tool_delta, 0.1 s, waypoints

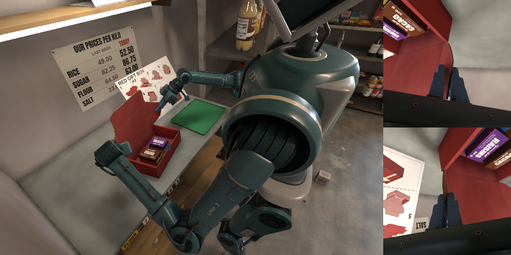R -195 532 759, -67 70 -24, 33 0 -94, 4. L -314 532 475, -31 70 64, -90 1 -43, 11. Base. Camera 698, -3 66 75, 100 5 0

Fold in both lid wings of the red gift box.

R506505493507501506496 L507491493495501496499 B500500500
